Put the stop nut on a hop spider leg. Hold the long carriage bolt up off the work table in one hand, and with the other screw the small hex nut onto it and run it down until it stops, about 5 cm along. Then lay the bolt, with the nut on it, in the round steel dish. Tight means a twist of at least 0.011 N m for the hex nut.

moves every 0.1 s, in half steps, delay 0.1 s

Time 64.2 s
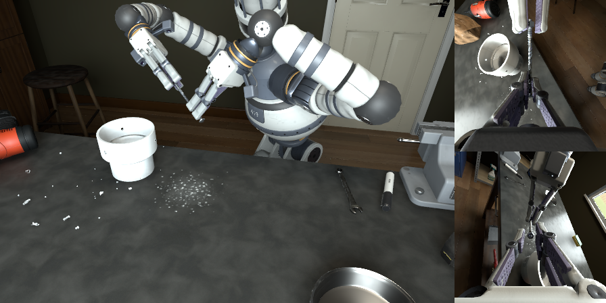C532 R462572439556550434486427433020e436557544 L478582422438578507555537575005e571570403

R500500500430438583500
R499500498430436581500
R499500498428436584500
R499500498426436584500
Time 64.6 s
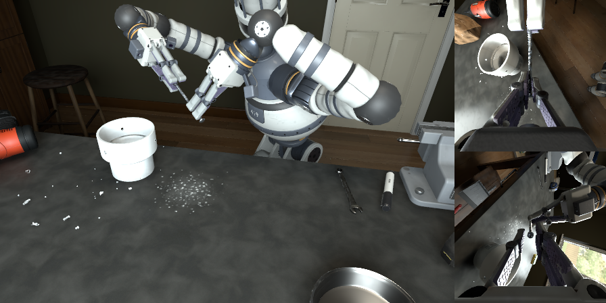C532 R462572439557550434547415476020e434562542 L478582422438578507555537575005e570570403

R500500500426436584500e489532487
R500500500428436584500
R499500498428438584500
R501498497428438584500
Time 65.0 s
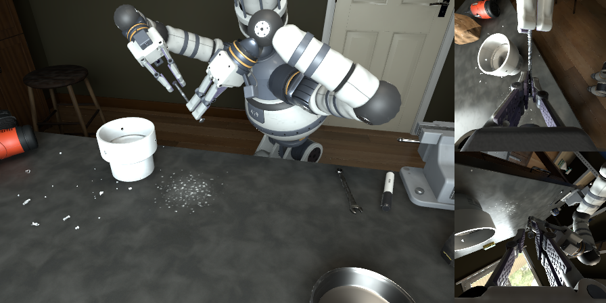C532 R462572439557550434582468547020e431569540 L478582422438578507555537575005e570570403

R502500499426436584500e495526485
R500500500428436584500
R500500500428436584500
R502500499428436584500e499526485 Le500500500
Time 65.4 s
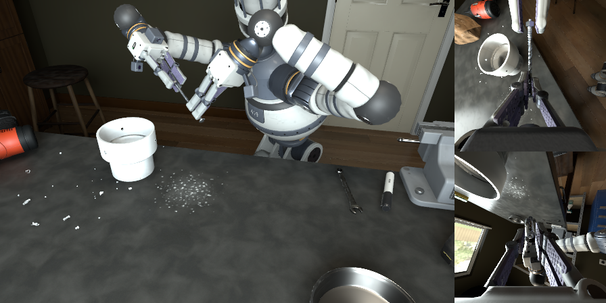C532 R462572439557550435556534575020e431573538 L478582422438578507555537575005e571570403

R502500499428436584500
R500500500428438584500
R501498502428438584500e500522487
R503500501428436584480
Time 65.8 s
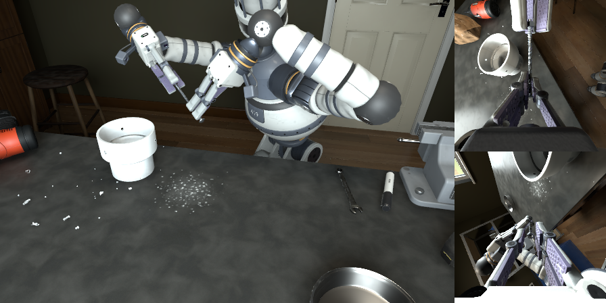C532 R462572439556550434480585548020e430578535 L478582422438578507555537575005e571570403

R502500499426436584500
R500502500435444573500
R500500500483484519500
R500500500536530459500e501494502
